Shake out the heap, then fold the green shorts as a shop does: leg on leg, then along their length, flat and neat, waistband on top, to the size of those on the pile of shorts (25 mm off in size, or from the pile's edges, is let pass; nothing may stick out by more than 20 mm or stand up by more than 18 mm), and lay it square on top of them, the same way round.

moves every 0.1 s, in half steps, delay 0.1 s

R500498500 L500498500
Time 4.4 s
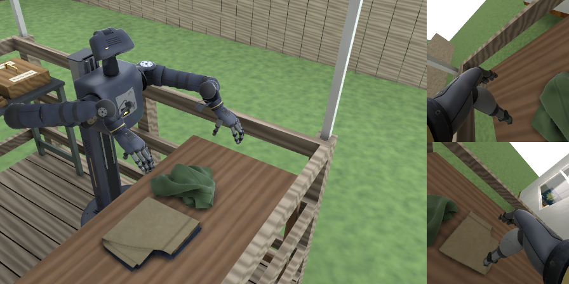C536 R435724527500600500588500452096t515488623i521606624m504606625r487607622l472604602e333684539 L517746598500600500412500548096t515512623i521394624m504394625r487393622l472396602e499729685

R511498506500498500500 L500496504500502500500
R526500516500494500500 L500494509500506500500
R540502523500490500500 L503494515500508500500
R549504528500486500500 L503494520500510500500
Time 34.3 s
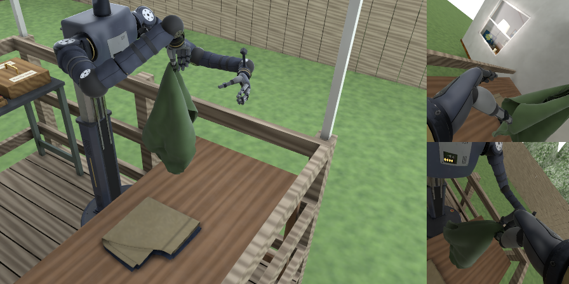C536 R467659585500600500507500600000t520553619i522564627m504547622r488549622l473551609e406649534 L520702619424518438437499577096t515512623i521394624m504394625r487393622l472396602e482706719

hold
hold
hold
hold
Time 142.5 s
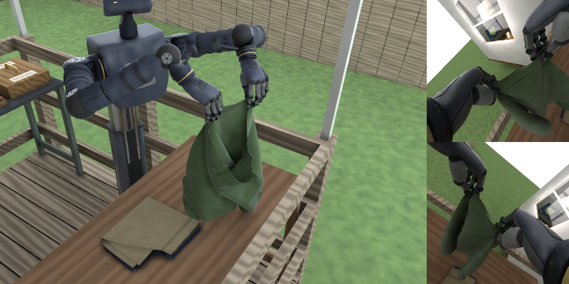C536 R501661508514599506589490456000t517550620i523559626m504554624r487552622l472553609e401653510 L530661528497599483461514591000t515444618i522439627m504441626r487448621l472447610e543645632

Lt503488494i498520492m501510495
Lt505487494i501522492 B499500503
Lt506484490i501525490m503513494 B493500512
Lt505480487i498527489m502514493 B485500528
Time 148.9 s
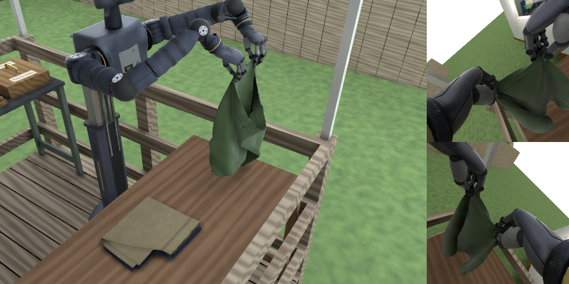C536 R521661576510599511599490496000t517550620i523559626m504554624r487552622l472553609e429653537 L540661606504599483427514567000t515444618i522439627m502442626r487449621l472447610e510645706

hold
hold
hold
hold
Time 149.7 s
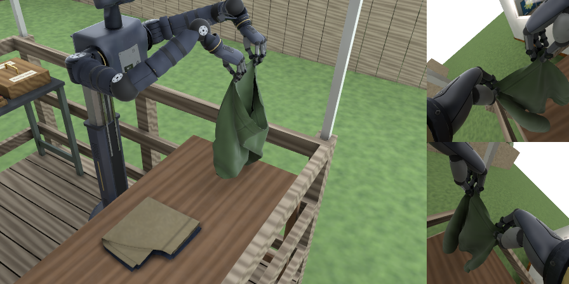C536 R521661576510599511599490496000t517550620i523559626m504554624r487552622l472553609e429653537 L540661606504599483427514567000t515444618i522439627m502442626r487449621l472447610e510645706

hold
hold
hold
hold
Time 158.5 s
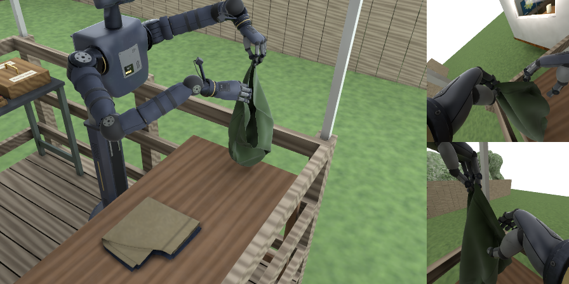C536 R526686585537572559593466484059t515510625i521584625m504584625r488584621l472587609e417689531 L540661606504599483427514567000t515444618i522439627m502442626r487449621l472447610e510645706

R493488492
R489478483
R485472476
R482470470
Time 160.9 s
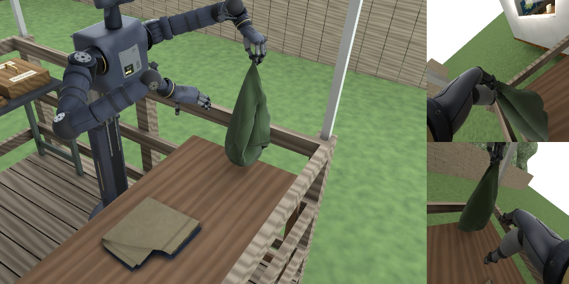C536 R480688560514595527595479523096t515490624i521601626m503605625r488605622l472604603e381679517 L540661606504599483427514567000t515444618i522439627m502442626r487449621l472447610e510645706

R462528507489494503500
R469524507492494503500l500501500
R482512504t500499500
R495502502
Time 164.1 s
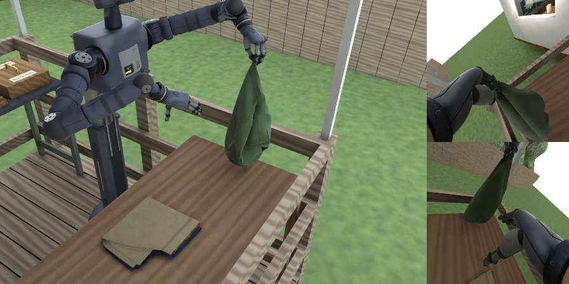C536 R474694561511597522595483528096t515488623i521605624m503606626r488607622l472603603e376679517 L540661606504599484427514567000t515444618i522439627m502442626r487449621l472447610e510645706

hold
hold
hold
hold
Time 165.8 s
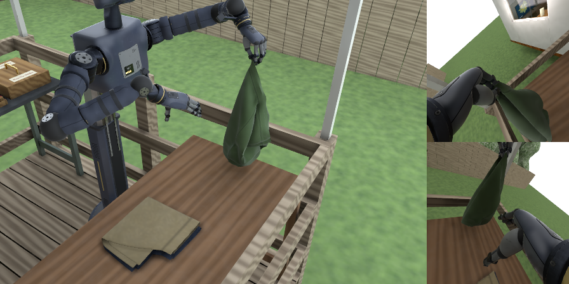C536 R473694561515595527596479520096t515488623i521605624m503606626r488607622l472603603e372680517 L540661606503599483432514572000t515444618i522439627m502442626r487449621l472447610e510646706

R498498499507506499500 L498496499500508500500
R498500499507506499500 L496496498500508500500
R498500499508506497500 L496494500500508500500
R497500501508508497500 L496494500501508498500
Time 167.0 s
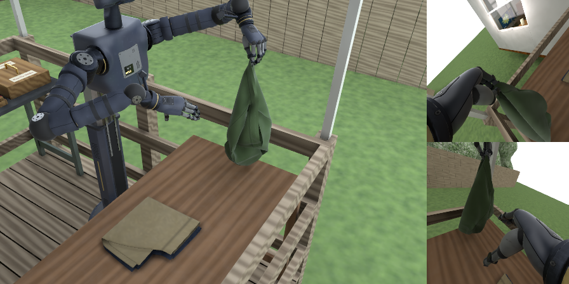C536 R473695561525587543596473498096t515488623i521605624m503606626r488607622l472603603e363680518 L538660605501599483449515585000t515444618i522439627m502442626r487449621l472447610e511648706

R497500501513510498500 L496496498498512499500i498528487
R497502501513510498500 L496494498499512497500
R496500498513510498500 L496494500501514498500
R496500500513512498500 L494494499500514500500
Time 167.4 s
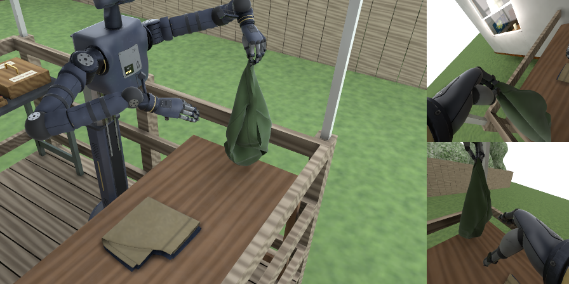C536 R473696561530582548595472488096t515488623i521605624m503606626r488607622l472603603e359680518 L537660605501599483458516589000t515444618i522439627m502442626r487449621l472447610e511649705

R497500501513512498500 L494494499500514500500
R497502501513512498500 L496494500501514498500
R498502499513512498500 L496494498501514498500
R498502499513512496500 L495494497500514500500
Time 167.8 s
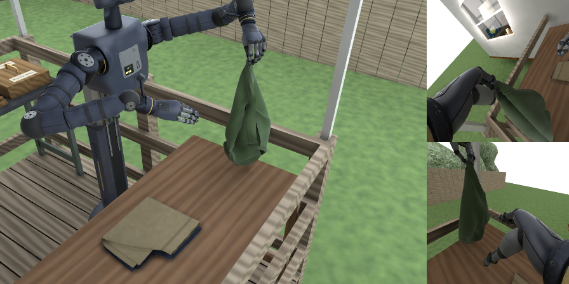C536 R473696561537577553593472477096t515488623i521605624m503606626r488607622l472603603e356679519 L536659604500599484467515593000t515444618i522439627m502442626r487449621l472447610e511650704

R496502500513510496500 L495494497498514499500
R496502500513510498500 L496494500499514497500
R497500501513512498500 L496494500501512498500e499496497
L497496501500508500500
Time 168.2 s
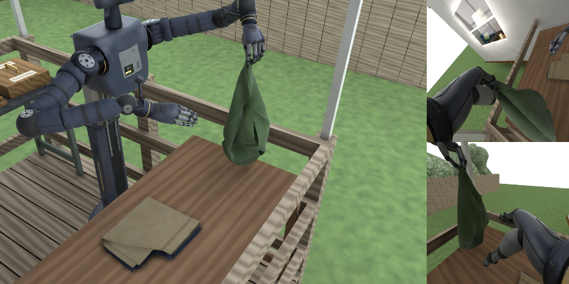C536 R472697561543570557590473466096t515488623i521605624m503606625r488607622l472603603e353679520 L535659604499599483478516596000t515444618i522439627m502442626r487449621l472447610e512650703

hold
hold
hold
hold
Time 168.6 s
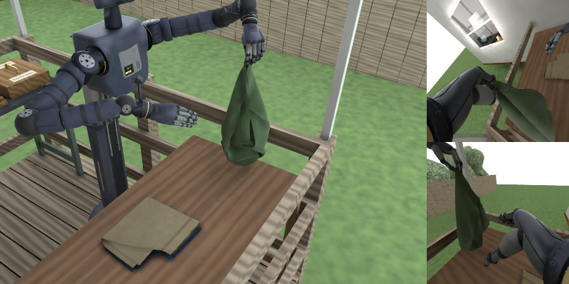C536 R472697561544569557589473464096t515488623i521605624m503606625r488607622l472603603e352679520 L535659604498599483480516597000t515444618i522439627m502442626r487449621l472447610e512650703

R497500501505506498500 L498494499500506500500
R497502501511510497500 L496492498501512498500
R497502501513512496500 L494494499501514498500
R496500500513512496500 L494494499501514498500
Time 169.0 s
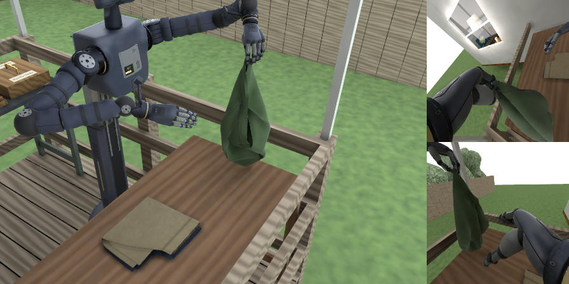C536 R472697561548565559587473458096t515488623i521605624m503606625r488607622l472603603e351679520 L535658604498599484485516598000t515444618i522439627m502442626r487449621l472447610e512651702

R496500500513512498500 L495496497500514500500
R497500501513510498500 L495494497500514500500
R499502502513510498500 L496494500501514498500
R497502501513512498500 L496494500501514498500
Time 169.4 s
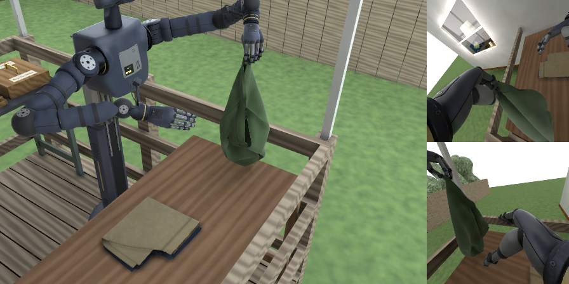C536 R472697561555558560582476448096t515488623i521605624m503606625r488607622l472603603e349679521 L534658603497599484496515599000t515443618i522439627m502442626r487449621l472447610e512651699

R497502501513512498500 L496496498500514500500
R497500501513510498500 L496494498498514499500
R497500501513510498500 L496494500499512497500
R497500501513510498500e494508503 L496494500501512498500
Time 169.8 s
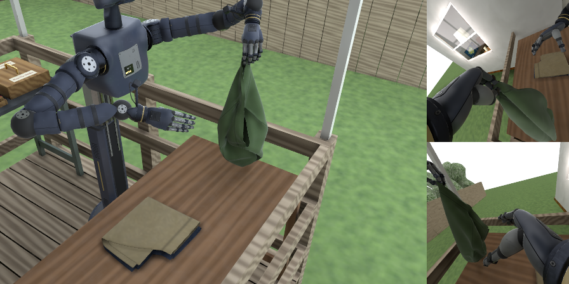C536 R472698561561551561577480439096t515488623i521605624m503606625r488607622l472603603e347681522 L533658603497599485506516599000t515443618i522439627m502442626r487449621l472447610e512652697

R496500503513510498500 L496494498500512500500
R496500503511510497500 L495494497500512500500
R497502501511510497500 L496494500501512498500
R500502500511510497500 L496494500501512498500
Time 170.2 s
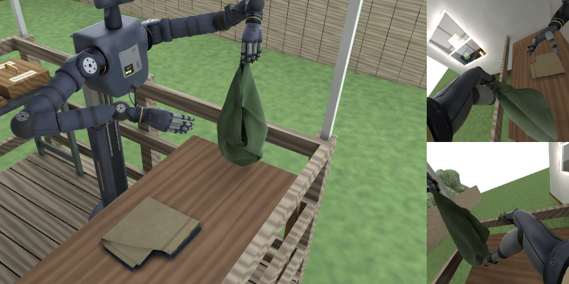C536 R472698562567544560572484432096t515488623i521605624m503606625r488607622l472603603e346684523 L532657602496599485515515598000t515443618i522439627m502443626r487449621l472447610e512652694

R499500502511510497500 L496494500500512500500
R496500503510508498500e500510504 L496494498500510500500
R497500501510508498500 L496496498501510498500
R497498501508508497500 L496496500501510498500
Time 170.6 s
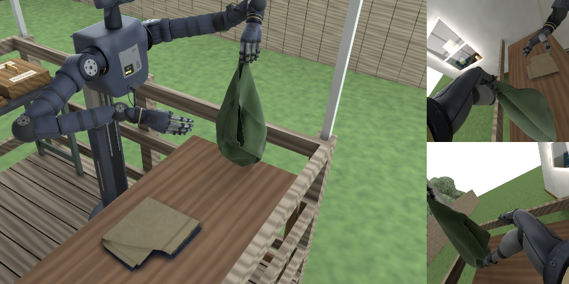C536 R471699562571538559567489426096t515488623i521605624m503606625r488607622l472603603e346687524 L532657602495599486523515596000t515443618i522439627m502443626r487449621l472447610e512651692

R497500501508508497500 L496494500500510500500
R499500502508508497500 L498494499500508500500
R499500502508506497500 L498496499500508500500
R499500502507506499500 L497494501500508500500
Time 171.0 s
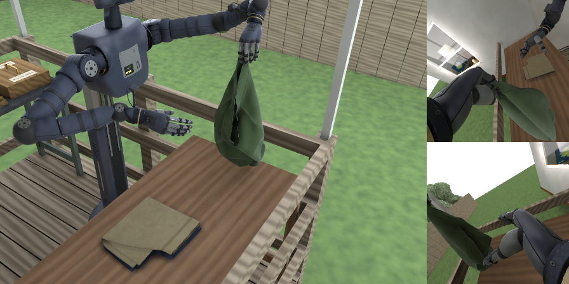C536 R471699562576533556562493422096t515488623i521605624m503606625r488607622l472603603e345692526 L531657602495599487530514594000t515443618i522439627m502443626r487449621l472447610e512651690

R499500502505506498500 L497494501500508500500
R497500501505506498500 L496494498499506497500
R497498501505504498500 L496496498499506497500
R499498502505504498500 L497496501500506500500
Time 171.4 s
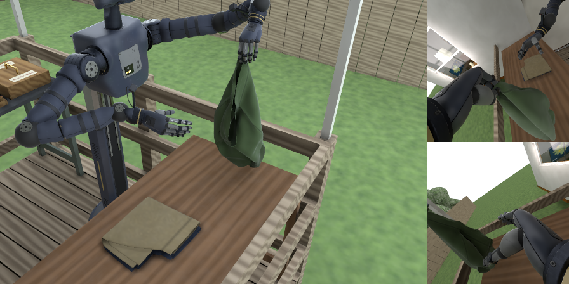C536 R471699562578530555558496419096t515488623i521605624m503606625r488607622l472603603e345695527 L531657601495599487535514593000t515443618i522439626m502443626r487449621l472447610e512651688

R499498502504504500500 L497496501500504500500
R499500502504504500500 L498496499500504500500
L498496499500504500500
R499498502503502499500 L497494501500504500500
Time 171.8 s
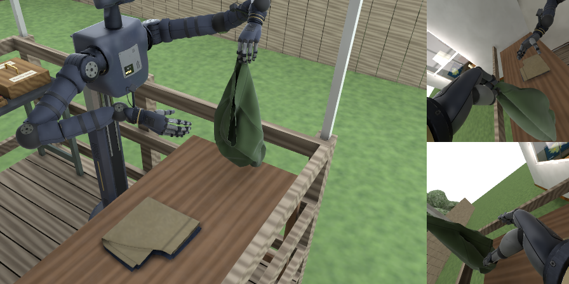C536 R471699562580527553556498417096t515488623i521605624m503606625r488607622l472603603e345697528 L530657601494599487538514591000t515443618i522439626m502443626r487449621l472447610e511651687

R498498499503502499500
R498498499503502499500 L499496502500502500500
hold
hold
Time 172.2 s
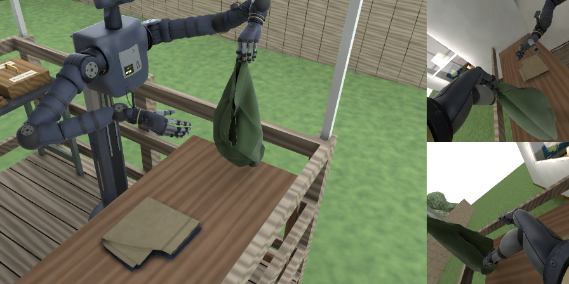C536 R471699562581526553555500416096t515488623i521605624m503606625r488607622l472603603e345698528 L530656601494599487540514591000t515443618i522439626m502443626r487449621l472447610e511651687

hold
L498496499
hold
hold
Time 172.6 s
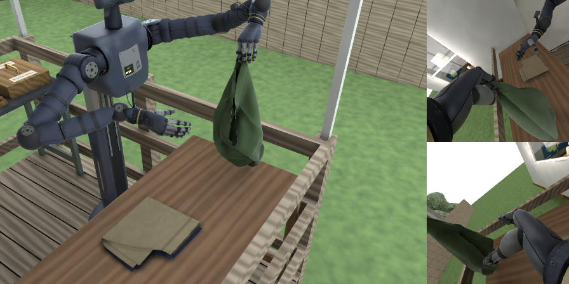C536 R471699562581526553555500416096t515488623i521605624m503606625r488607622l472603603e345698528 L530656601494599487540514591000t515443618i522439626m502443626r487449621l472447610e511651687

hold
hold
hold
hold
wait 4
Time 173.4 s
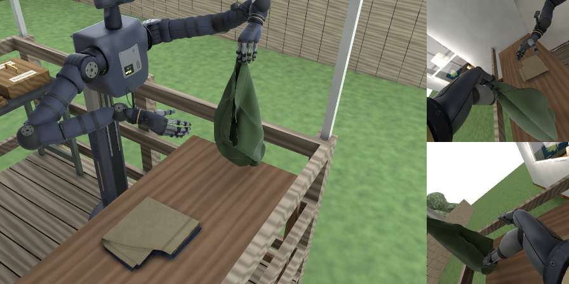C536 R471699562581526553555500416096t515488623i521605624m503606625r488607622l472603603e345698528 L530656601494599487540514591000t515443618i522439626m502443626r487449621l472447610e511651687

hold
hold
hold
hold
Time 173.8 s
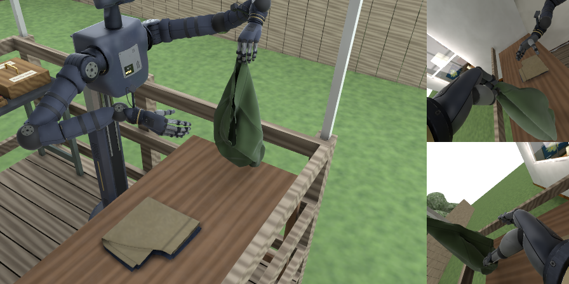C536 R471699562581526553555500416096t515488623i521605624m503606625r488607622l472603603e345698528 L530656601494599487540514591000t515443618i522439626m502443626r487449621l472447610e511651687

hold
hold
hold
hold
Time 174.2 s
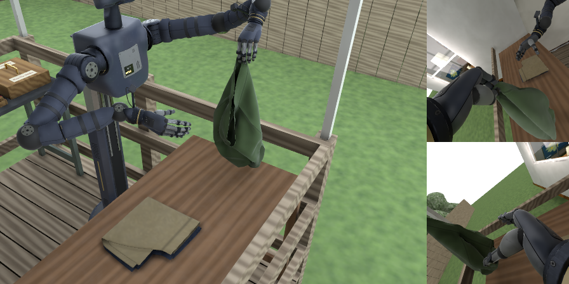C536 R471699562581526553555500416096t515488623i521605624m503606625r488607622l472603603e345698528 L530656601494599487540514591000t515443618i522439626m502443626r487449621l472447610e511651687

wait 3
L496496503500498500500
R499498497499502502500 L491496504500496500500e502498514
R497496496 L488496505501494498500e501498521
R497496496499502502500 L488494505500492500500e501500519
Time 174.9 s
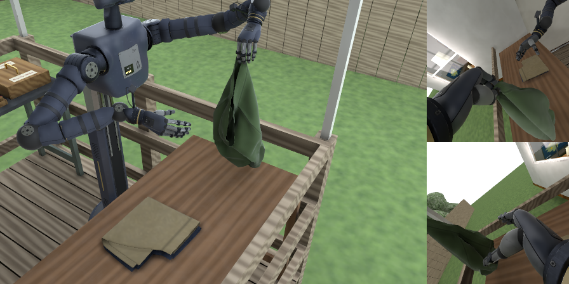C536 R471700561581527552554500416096t515488623i521605624m503606625r488607622l472603603e345697528 L529657602495599487538514592000t515443618i522439626m502443626r487449621l472447610e512651689

L488496505500492500500
R498498495499500502500 L490498506500494500500
R498498495498500504500 L490496506500494500500
R498496495498502504500 L489496503500492500500
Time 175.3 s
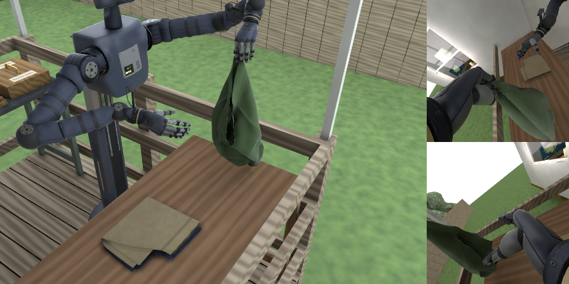C536 R471699560581528551554500416096t515488623i521605624m503606625r488607622l472603603e345696527 L527657603495599487533514594000t515443618i522439626m502443626r487449621l472447610e512651693

R497496496 L487496504500492500500
R497498496499502502500 L486496506502492501500
R498498495498502504500 L487496504502490501500
R498498495 L488496505500490500500
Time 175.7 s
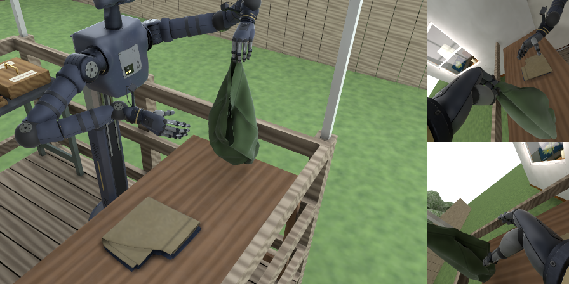C536 R470700559581531550552500415096t515488623i521605624m503606625r488607622l472603603e345694527 L524657604496599488526513596000t515443618i522439626m502443626r487449621l472447610e512651696

R498498495499502502500 L488496505500492500500
R498498495498502504500 L487496504500492500500
R498496495 L486496506500490500500
R498496495496502503500 L487496507500490500500
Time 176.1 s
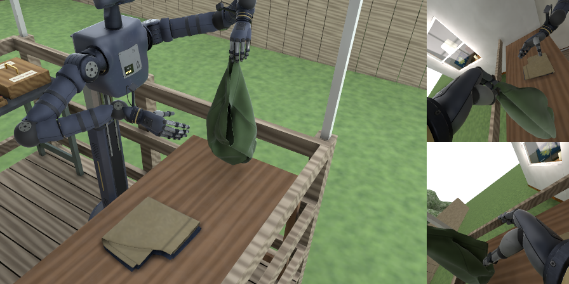C536 R470700558581533549551501414096t515488623i521605624m503606625r488607622l472603603e345693526 L522657604497599488520513597000t515443618i522439626m502442626r487449621l472447610e512651699

R498498495 L486496506500490500500
R500498496498500504500 L487498504500490500500
R498498495498502504500 L487498504503488499500
R498498495498502504500 L486498506503488499500
